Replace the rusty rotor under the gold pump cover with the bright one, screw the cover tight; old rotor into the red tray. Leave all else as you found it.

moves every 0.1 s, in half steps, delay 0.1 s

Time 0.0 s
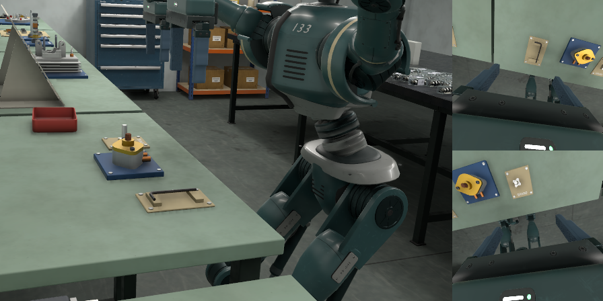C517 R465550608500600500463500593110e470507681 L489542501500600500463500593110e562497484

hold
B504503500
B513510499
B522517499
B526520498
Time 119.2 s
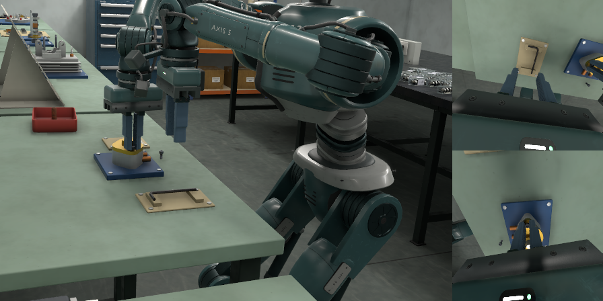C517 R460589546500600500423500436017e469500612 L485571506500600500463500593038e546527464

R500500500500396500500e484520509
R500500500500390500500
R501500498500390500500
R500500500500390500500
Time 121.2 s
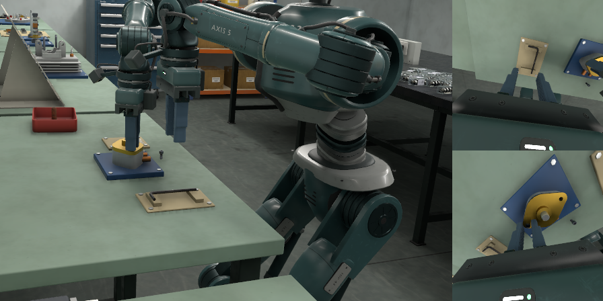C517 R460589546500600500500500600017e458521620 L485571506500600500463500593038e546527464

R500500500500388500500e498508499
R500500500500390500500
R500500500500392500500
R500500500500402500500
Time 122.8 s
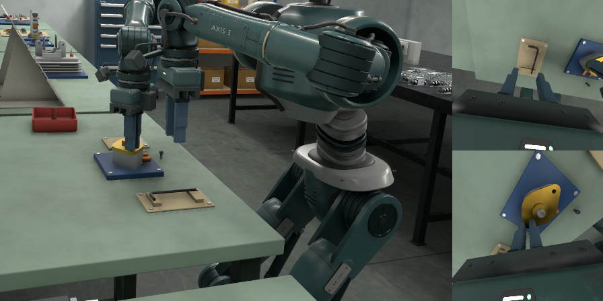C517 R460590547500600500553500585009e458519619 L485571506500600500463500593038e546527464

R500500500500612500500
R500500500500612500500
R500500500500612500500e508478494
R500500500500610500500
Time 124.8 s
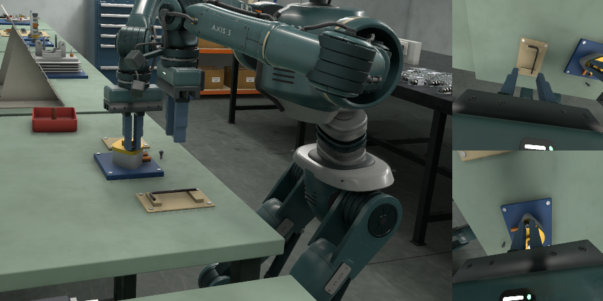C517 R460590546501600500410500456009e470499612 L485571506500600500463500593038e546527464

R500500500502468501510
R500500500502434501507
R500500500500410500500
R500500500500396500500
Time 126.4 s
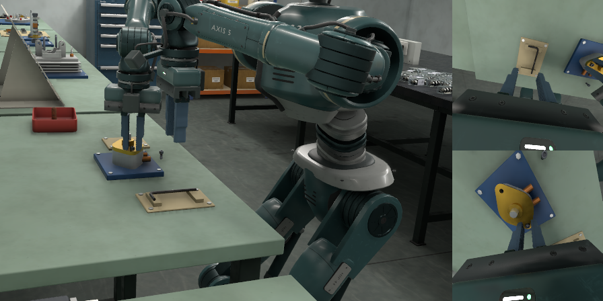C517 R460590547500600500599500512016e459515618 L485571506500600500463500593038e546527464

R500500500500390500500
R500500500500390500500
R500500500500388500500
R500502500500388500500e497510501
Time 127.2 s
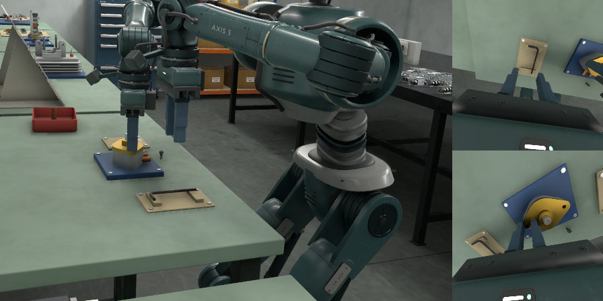C517 R460590547499600500479500598016e457521620 L485571506500600500463500593038e546527464

R500500500500388500500
R500500500500392500500
R500500500500404500500e499502502
R500500500500426500484
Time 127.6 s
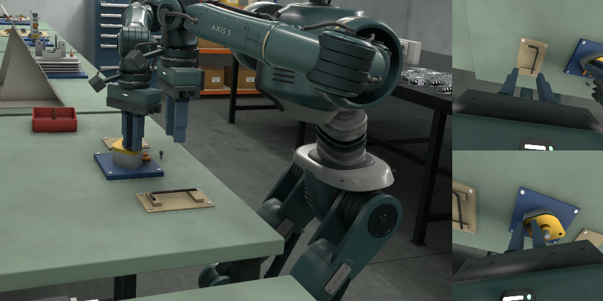C517 R460590547500600499411500545016e457525621 L485571506500600500463500593038e546527464

R500500500502486501500
R500500500500548500500
R500500500500586500500
R500500500500604500500
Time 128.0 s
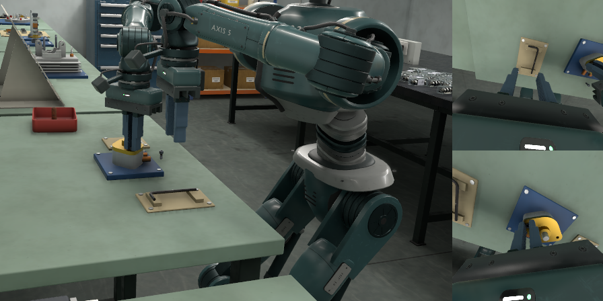C517 R460590547500600500416500555009e457524620 L485571506500600500463500593038e546527464

R500500500500610500500
R500500500500610500500
R500500500500612500500e503486497
R500500500500612500500
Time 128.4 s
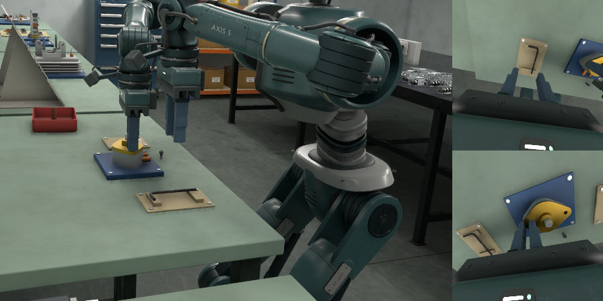C517 R460590547500600500483500599009e457523620 L485571506500600500463500593038e546527464

R500500500500612500500
R500500500500610500500e505482498
R500500500500612500500
R500500500499612502500
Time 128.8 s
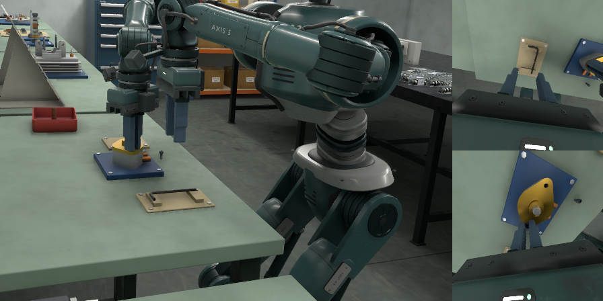C517 R460590546500600500562500579009e458519619 L485571506500600500463500593038e546527464

R500500500499610502500
R500500500500610500500
R499500502500612500500e508480496
R499500502500610500500
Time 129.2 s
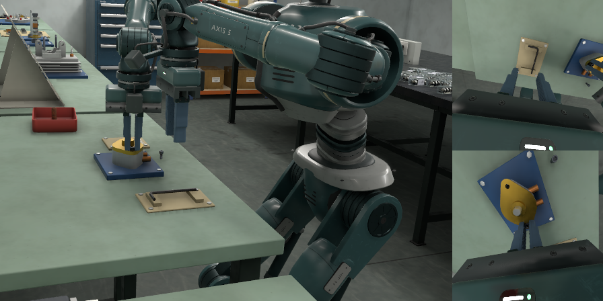C517 R460590546500600500600500507009e459516618 L485571506500600500463500593038e546527464

R500500500500610500500
R500500500500610500500
R500500500500612500500
R500500500500612500500e513474492
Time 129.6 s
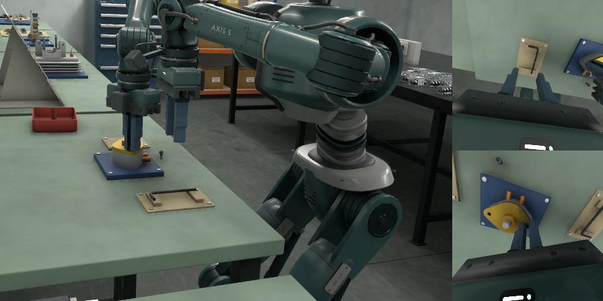C517 R460590546500600500573500432009e461512617 L485571506500600500463500593038e546527464

R500500500500612500500
R500500500500610500500
R500500500500610500500
R500500500500610500500
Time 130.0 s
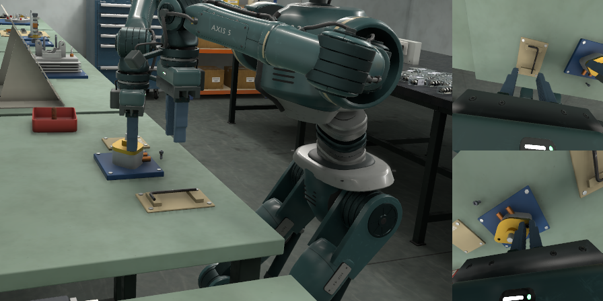C517 R460590546501600500498500400009e463507616 L485571506500600500463500593038e546527464

R500500500500610500500
R500500500500608500500
R500500500500598500500
R500500500500580500500
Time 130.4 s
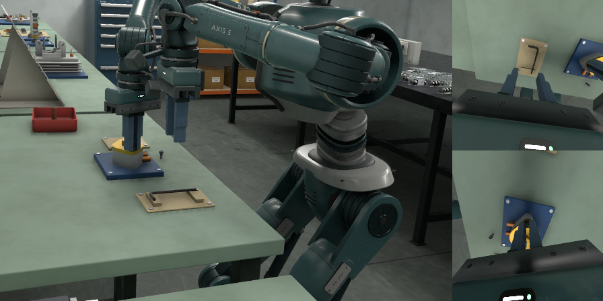C517 R460590547501600500426500433009e467502614 L485571506500600500463500593038e546527464

R500500500502546501500
R500500500502516501500
hold
hold
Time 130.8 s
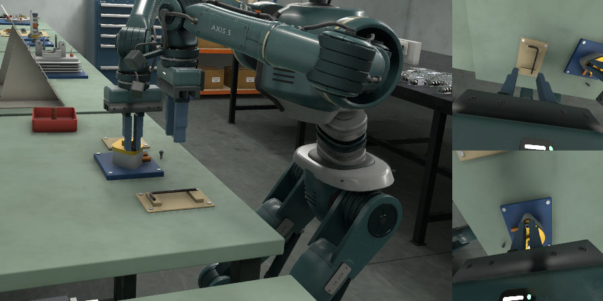C517 R460590547500600500410500457009e469500612 L485571506500600500463500593038e546527464

R500500500500468500510
R500500500500436500507
R500500500500414500500
R500500500500400500500
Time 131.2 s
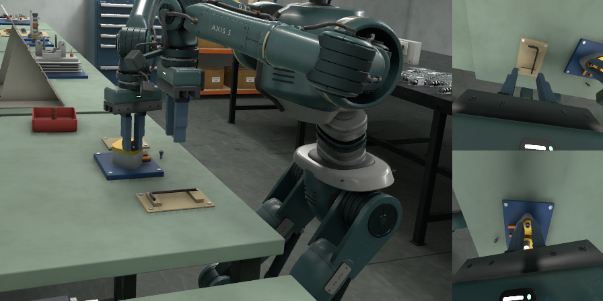C517 R460590547500600500428500431016e468502613 L485571506500600500463500593038e546527464

R500500500500394500500e486518510
R500500500500394500500
R500500500500394500500
R500502500500394500500
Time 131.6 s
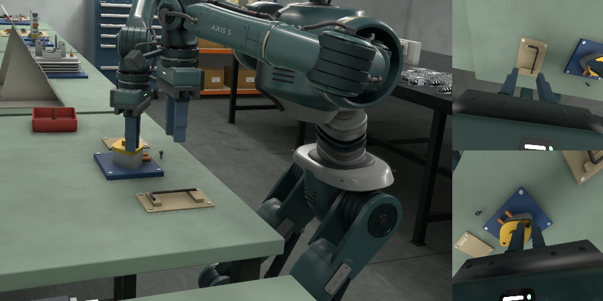C517 R460590546500600500497500400016e464506615 L485571506500600500463500593038e546527464

R500500500500394500500
R500500500500394500500
R500500500500394500500
R500500500500394500500
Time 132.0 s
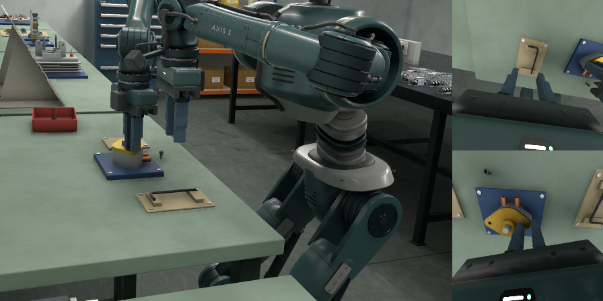C517 R460590547500600500569500428016e461511617 L485571506500600500463500593038e546527464

R500500500500394500500e495512502
R500500500502394501500
R500500500502394501500
R500500500501394498500
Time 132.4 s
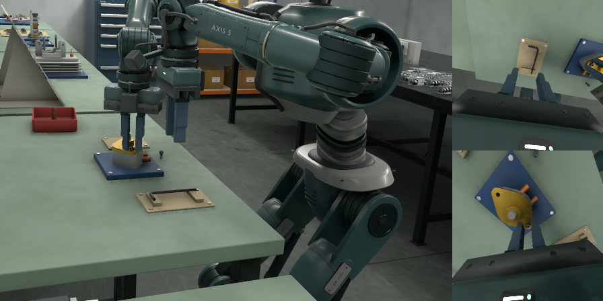C517 R460590547500600501600500509016e459516618 L485571506500600500463500593038e546527464

R500500500500392500500
R500500500500392500500
R500500500500394500500
R500500500500396500500e497508501
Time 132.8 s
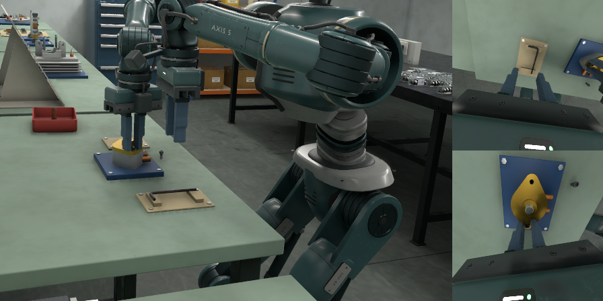C517 R460590546500600500570500572016e458519619 L485571506500600500463500593038e546527464

R500500500500394500500
R500500500500394500500
R500502500500394500500
R500502500502396501500
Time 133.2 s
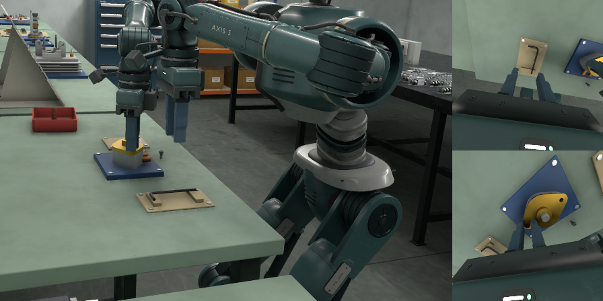C517 R460590547500600500488500599016e457522620 L485571506500600500463500593038e546527464

R500500500502408501500
R500500500500428500485
R500500500500486500500
R500500500500546500500e503488499
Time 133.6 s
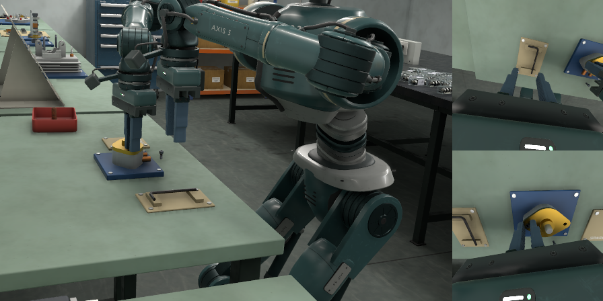C517 R460590547500600500446500584010e457524620 L485571506500600500463500593038e546527464

R500500500500584500500
R500500500500600500500
R500500500500604500500
R500500500500606500500
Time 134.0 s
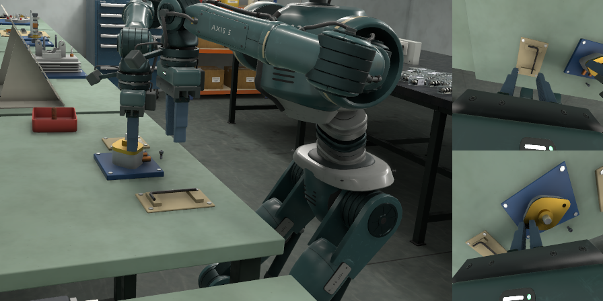C517 R460590547500600500512500599009e457521620 L485571506500600500463500593038e546527464

R500500500500608500500
R500500500500606500500e505482498
R500500500498606499500
R500500500500608500500
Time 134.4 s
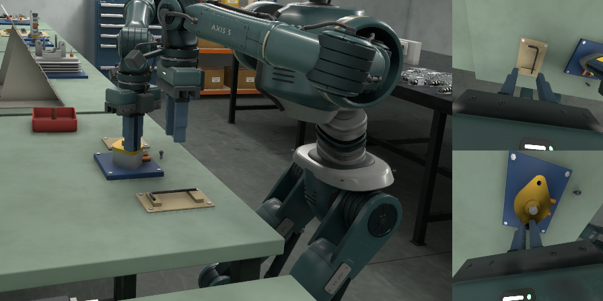C517 R460590546500600500579500561009e458518619 L485571506500600500463500593038e546527464

R500500500500608500500
R500500500500606500500
R500500500500606500500e508480496
R500500500500606500500
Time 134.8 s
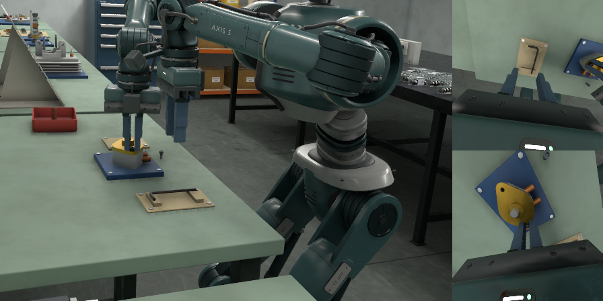C517 R460590546500600500599500486009e460515618 L485571506500600500463500593038e546527464

R500500500499606502500
R500500500499606502500
R500500500500606500500
R500500500500606500500e512478491
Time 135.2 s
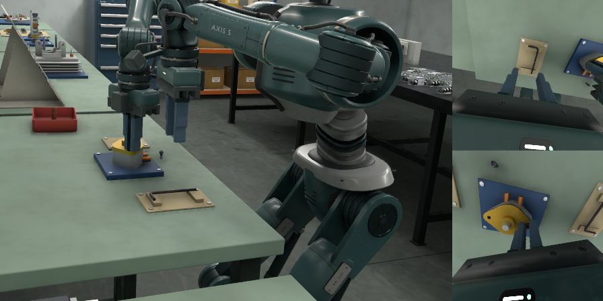C517 R460590546500600500567500426009e461512617 L485571506500600500463500593038e546527464

R500500500500606500500
R500500500500606500500
R500500500500608500500
R500500500500606500500
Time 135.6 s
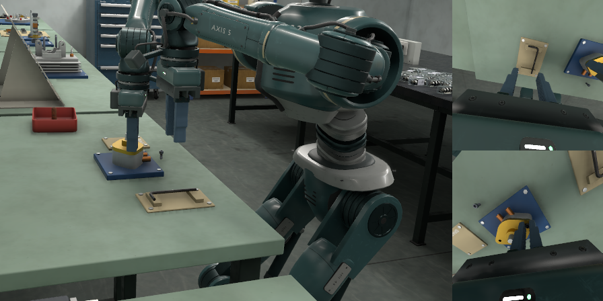C517 R460590546500600500494500400009e463508616 L485571506500600500463500593038e546527464

R500500500500606500500e519472488
R500500500500604500500
R500500500500594500500
R500500500500576500500
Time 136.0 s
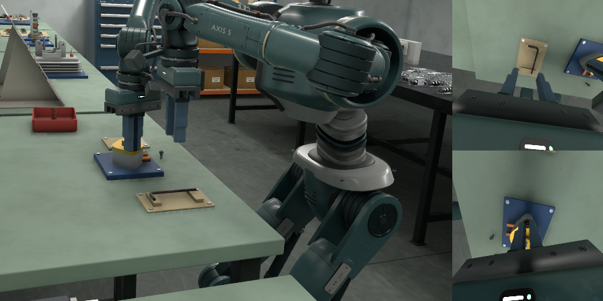C517 R460590546500600500420500440009e468501613 L485571506500600500463500593038e546527464

R500500500500544500500
R500500500500516500500
hold
hold
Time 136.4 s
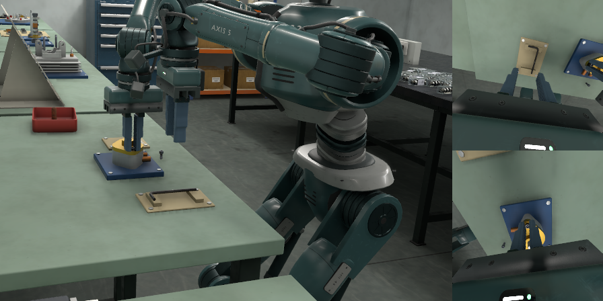C517 R460590546500600500410500457009e469500612 L485571506500600500463500593038e546527464

R499500502500500500510
R499500502500500500509
hold
hold
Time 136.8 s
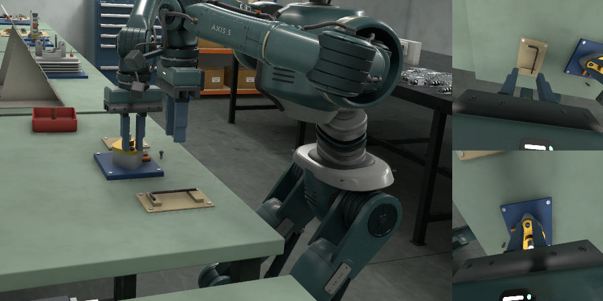C517 R460590547500600500410500457018e469500612 L485571506500600500463500593038e546527464

R501498498500496500500
R500494500500474500500
R500490500500448500500
R500486500500420500500
R500482500500404500500
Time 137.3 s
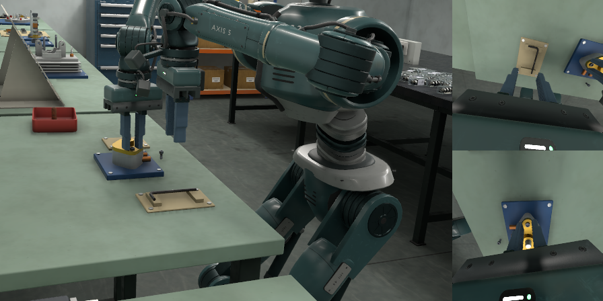C517 R460588547500600500425500434018e467502614 L485571506500600500463500593038e546527464

R501476503500398500500
R501472503500396500500
R502476505502394501500
R505482510502394501500
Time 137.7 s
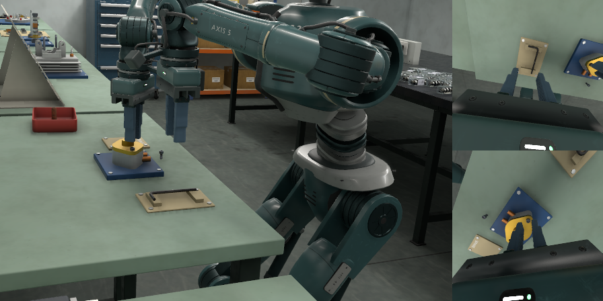C517 R460584547500600499482500402018e464504617 L485571506500600500463500593038e546527464

R509486518500396500500
R511492523500396500500
R515496531500394500500e489504532
R517500538501394498500
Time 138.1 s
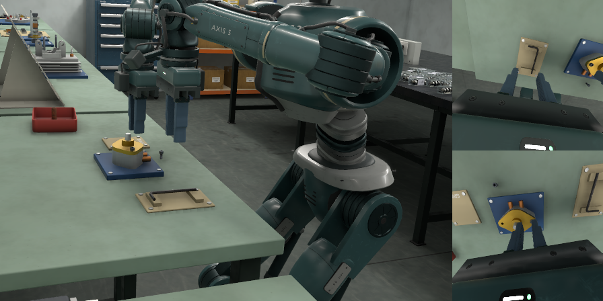C517 R462581551500600500565500424018e461506624 L485571506500600500463500593038e546527464

R519502543500396500500
R523504544500396500500
R522504546502394501500
R520504545502394501500
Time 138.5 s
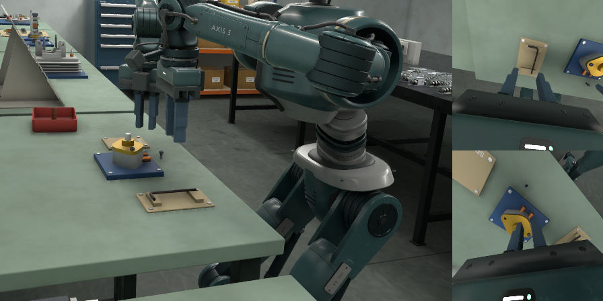C517 R466581559500600499599500483018e459508631 L485571506500600500463500593038e546527464

R521506543501396498500e493510540
R520512539501396498500
R515516531502396501500
R510522525502396501500
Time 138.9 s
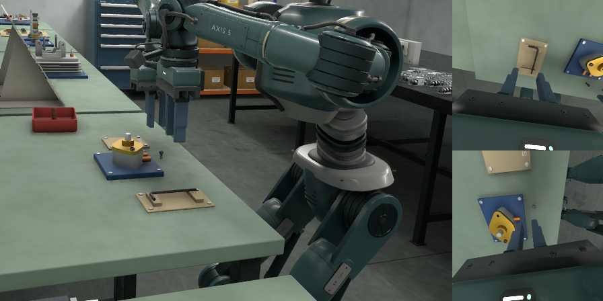C517 R471583568500600500581500558018e457511640 L485571506500600500463500593038e546527464

R508526520500394500500e493524514
R506528513501394498500e494520511
R504528508502396501500
R501526503502396501500
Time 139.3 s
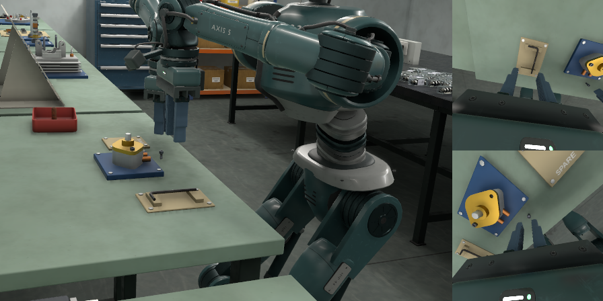C517 R473588573500600500516500599018e455516643 L485571506500600500463500593038e546527464

R502520501500396500500
R500516500500398500500
R500512500500412500500e498510499
R500510500500432500500e499506496
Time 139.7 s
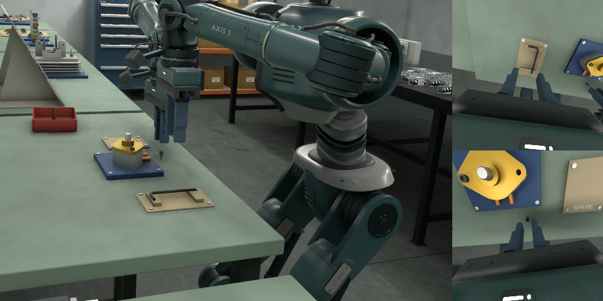C517 R473593573500600500436500577018e454522644 L485571506500600500463500593038e546527464

R500506500500462500500
hold
hold
hold
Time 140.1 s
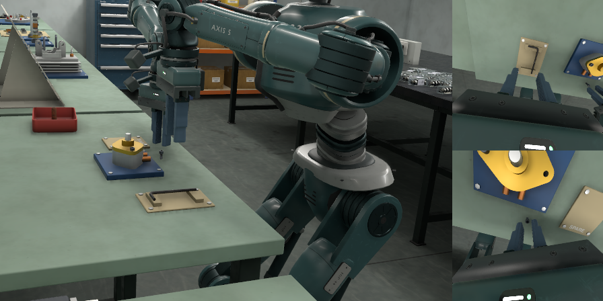C517 R473594573500600499419500559018e454523644 L485571506500600500463500593038e546527464

hold
R500504500
R500512500502500501500
R502520501
R502522501
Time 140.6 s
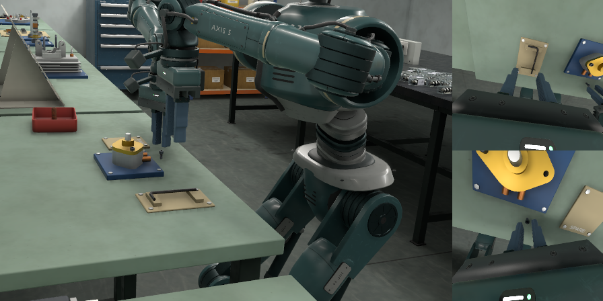C517 R473595573500600500420500559018e453523643 L485571506500600500463500593038e546527464

R500518500
R501510498
R501504498
hold
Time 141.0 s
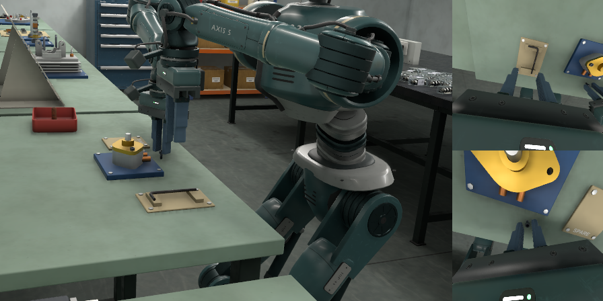C517 R473599573500600500420499559018e453525642 L485571506500600500463500593038e546527464

hold
R498500499501500498482
hold
R500500500
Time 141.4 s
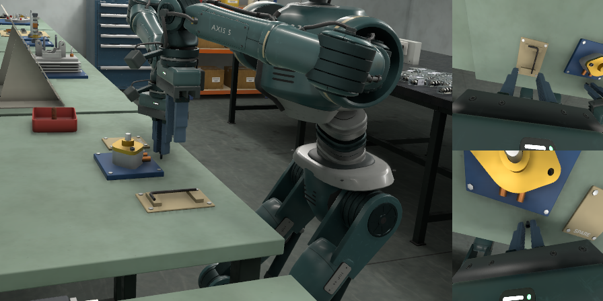C517 R473599573500600501420500559009e453525642 L485571506500600500463500593038e546527464

hold
hold
hold
R500488500
R500472500
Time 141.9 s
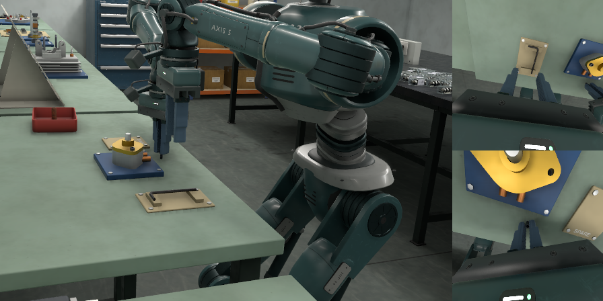C517 R473598573500600501420500559009e453525642 L485571506500600500463500593038e546527464

R498448499500496500500
R494430498500490500500
R478434490500488500500
R458448481500486500500
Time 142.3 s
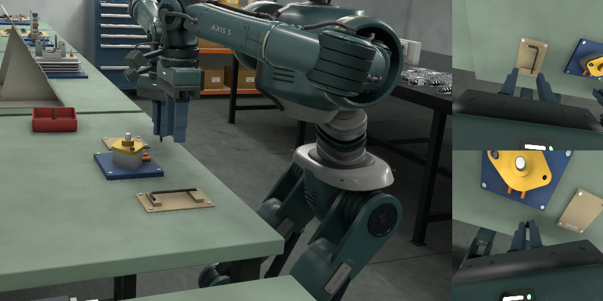C517 R471585572500600500416500555009e454519644 L485571506500600500463500593038e546527464

R436472471500484500500e503490486
R427490466500484500500
R435502469500488500500
R451508477499490502500
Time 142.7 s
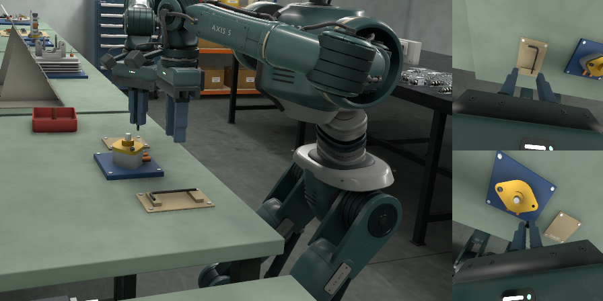C517 R457582566501600501411501545009e454519640 L485571506500600500463500593038e546527464

R470514488
R487516495
R496512499
hold
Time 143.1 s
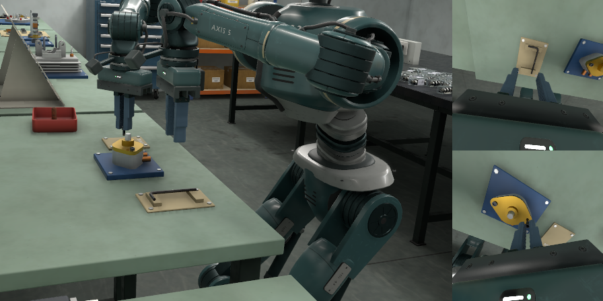C517 R453584564500600500410500543009e454521638 L485571506500600500463500593038e546527464

hold
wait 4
R500506500
R501514498
R503518499
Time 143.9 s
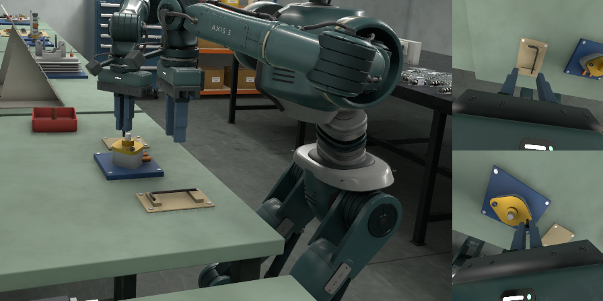C517 R453585564500600500410500543009e454522638 L485571506500600500463500593038e546527464

R500514500
R499512502
R499512502
R500508500
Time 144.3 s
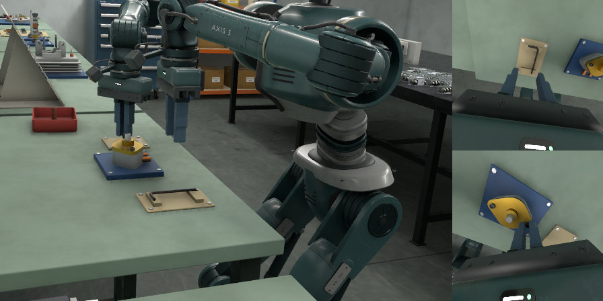C517 R453588564500600500410500543009e454523638 L485571506500600500463500593038e546527464

hold
hold
R500502500498530499500
R500502500498564499500
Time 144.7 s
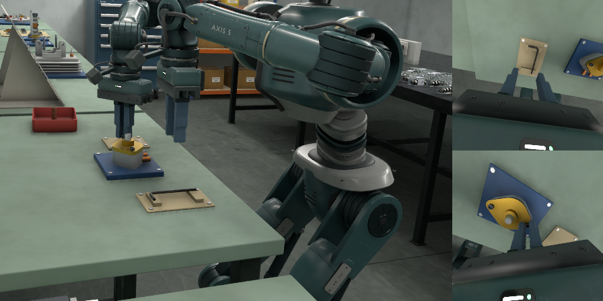C517 R453589564500600500411500545009e454524638 L485571506500600500463500593038e546527464

R500500500500590500500e503488499
R500500500500602500500
R500502500500606500500
R500502500500608500500e503486499
